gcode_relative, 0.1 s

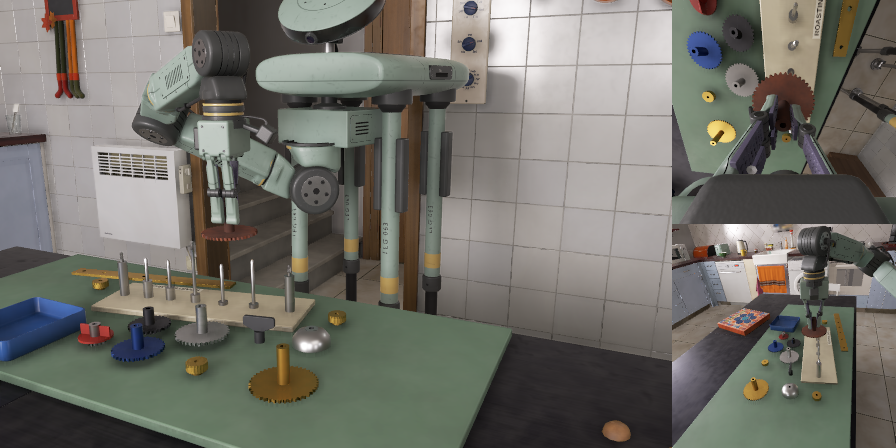R 616 134 195, 0 0 -100, -93 -36 0, 15. Base. Camera 1258 811 395, -79 -57 -24, -58 81 0

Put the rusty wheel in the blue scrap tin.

G91 G1 X17.6 Y-14.9 Z-0.7 A0.0 B0.0 C0.0 S0.1
